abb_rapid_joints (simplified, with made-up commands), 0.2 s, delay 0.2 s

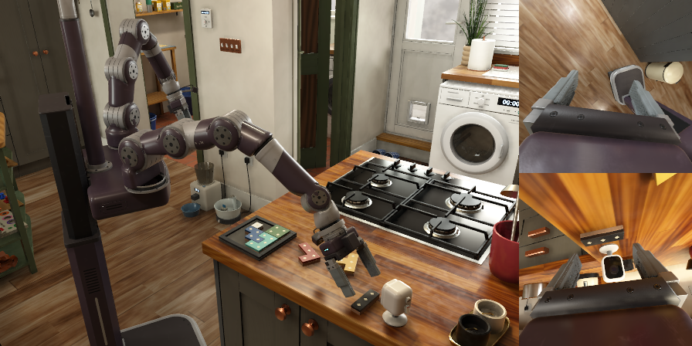R joints 51 69 -7 68 131 -16 -116, 450 -737 61, 23 -60 -76, 94 33 2, 94. L joints 46 14 17 114 34 40 82, 347 373 141, 25 -25 -93, -43 -89 12, 94. Torso joints 769. Base. Camera -113 -1447 754, 36 84 -42, 91 -41 -3
T_ROB_R: MoveAbsJ [50.7,69.2,-6.9,68.2,131.4,-16.0,-116.4], v10, fine, tool0;
T_ROB_R: g_MoveTo 93.7;
T_ROB_L: MoveAbsJ [46.4,14.1,17.2,114.3,33.9,39.7,81.7], v10, fine, tool0;
T_ROB_L: g_MoveTo 94.0;
Set_torso [768.8];
Set_base [0.0,0.0,0.0];

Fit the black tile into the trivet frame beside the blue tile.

T_ROB_R: MoveAbsJ [51.2,72.9,-8.1,64.3,136.5,-16.4,-122.5], v80, fine, tool0;
